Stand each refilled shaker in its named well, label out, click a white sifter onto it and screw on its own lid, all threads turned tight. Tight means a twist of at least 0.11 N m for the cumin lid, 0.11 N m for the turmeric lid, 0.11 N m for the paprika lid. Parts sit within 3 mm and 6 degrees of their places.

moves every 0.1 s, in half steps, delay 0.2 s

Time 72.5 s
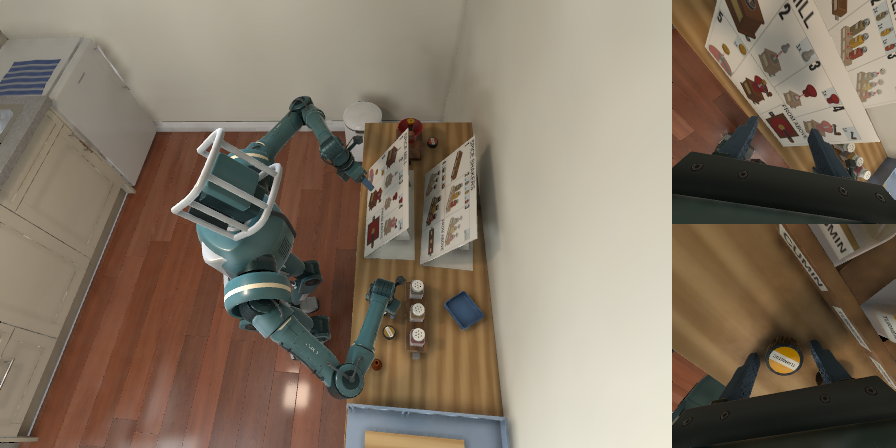C561 R512847345500600500583500444071e483778277 L500780436543590501556474421070e447754501

R500500500500500500460
R500500500500500500460
R500500500500500500460
R500500500500500500490
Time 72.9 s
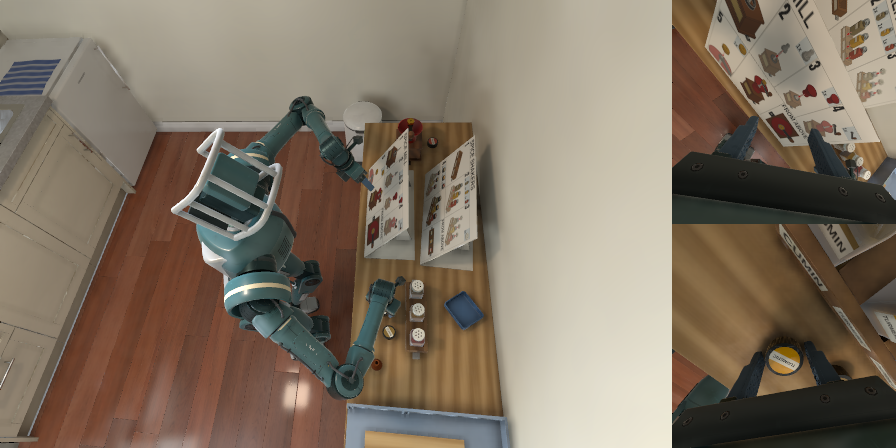C561 R512847345500600500583500444047e483778277 L500780436543590501556474421070e447754501

R500500500500500500490
R500498500500500500490
hold
R502500500
hold
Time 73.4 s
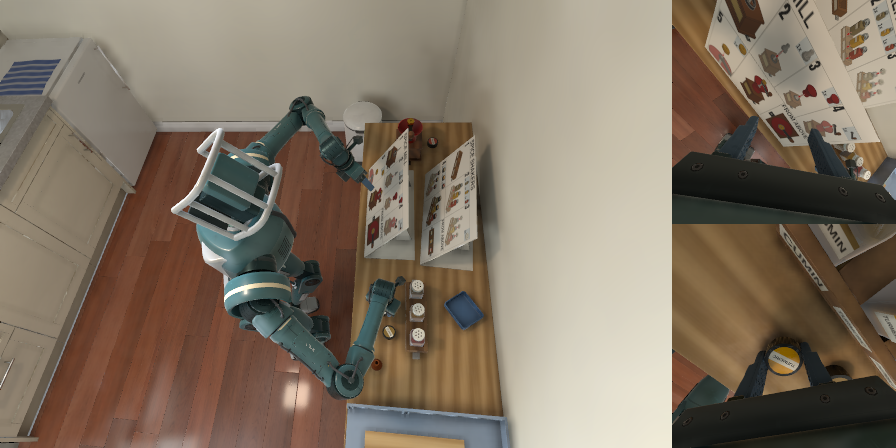C561 R512847345500600500583500444045e483778277 L500780436543590501556474421070e447754501

hold
hold
R500478500500496498500
R500456500500484498500
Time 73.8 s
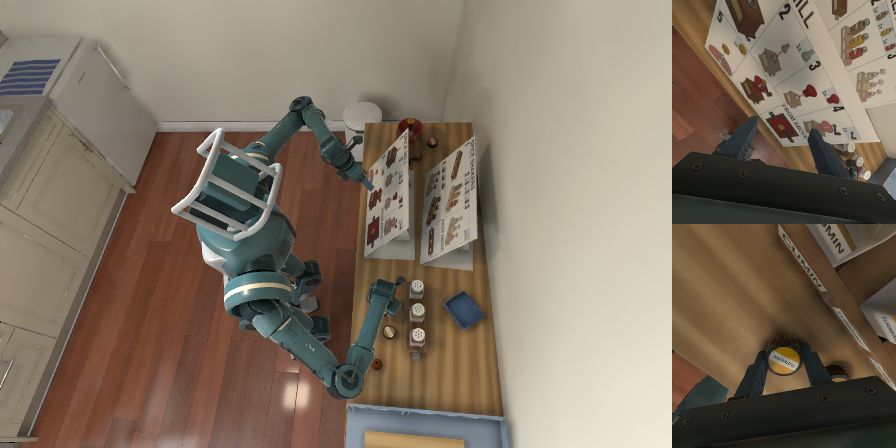C561 R513847345500600500583500444045e483778277 L500780436543590501556474421070e447754501

R508444499498454500500
R516440497498426502500
R524438498498410502500
R530438499500406502500
